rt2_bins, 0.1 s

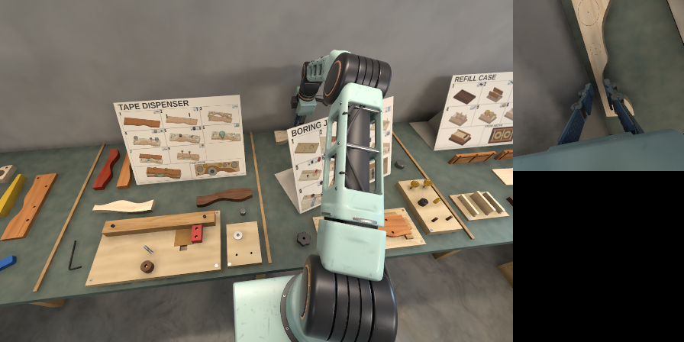R 729 -142 56, 22 -1 -98, -97 4 -22, 26. Base. Camera -5 127 680, 62 -7 -78, -11 -99 0

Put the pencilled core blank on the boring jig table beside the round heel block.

0 128 128 123 128 128 128 207 128 128 128
